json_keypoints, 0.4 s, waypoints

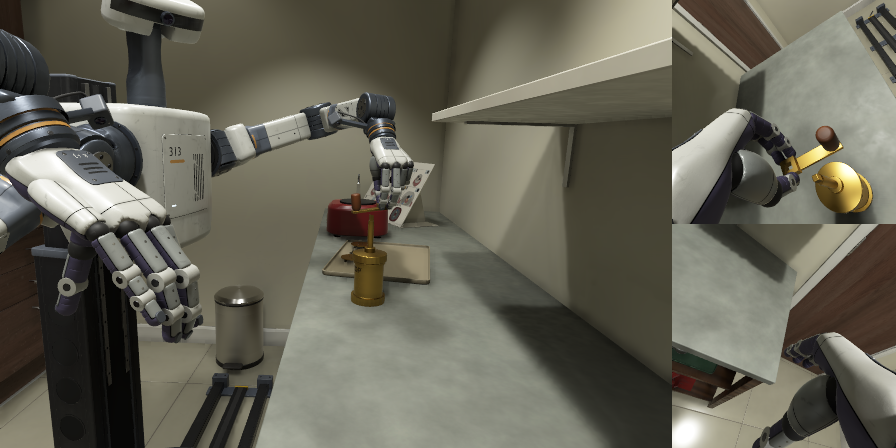R 343 -469 1000, 0 0 -100, 100 0 0, 96, tips 15 -12 123, 21 106 124, 4 106 125, -13 107 122, -28 104 102. L 509 120 1024, 0 0 -100, -46 89 0, 15, tips 15 -32 124, 23 -62 125, 6 -62 124, -10 -43 56, -22 -42 51. Base. Camera 582 -774 1147, -19 96 -19, 98 20 3
{"right": {"points": [342.6, -469.2, 1120.3, 284.6, -469.2, 1000.3, 400.6, -469.3, 1000.3], "thumb": [14.9, -12.0, 123.1], "index": [21.1, 105.7, 124.2], "middle": [3.9, 106.3, 125.3], "ring": [-12.6, 106.7, 121.6], "little": [-28.1, 104.4, 102.2]}, "left": {"points": [508.3, 120.3, 1144.2, 500.5, 135.7, 1024.2, 516.5, 105.0, 1024.2], "thumb": [14.9, -32.2, 124.2], "index": [23.3, -61.6, 125.4], "middle": [6.2, -61.9, 124.5], "ring": [-10.5, -42.9, 55.8], "little": [-22.2, -42.0, 50.6]}, "base": [0.0, 0.0, 0.000]}

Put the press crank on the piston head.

{"right": {"points": [343.8, -469.2, 1120.4, 285.7, -469.2, 1000.4, 401.7, -469.3, 1000.4]}, "left": {"points": [499.4, 132.2, 1137.2, 487.1, 136.6, 1017.5, 496.2, 118.8, 1017.6], "thumb": [17.1, -55.0, 115.6], "index": [21.6, -49.5, 121.3], "middle": [6.0, -52.2, 120.2], "ring": [-10.7, -43.2, 55.7], "little": [-21.7, -41.9, 50.5]}, "base": [-0.1, 0.2, -0.001]}
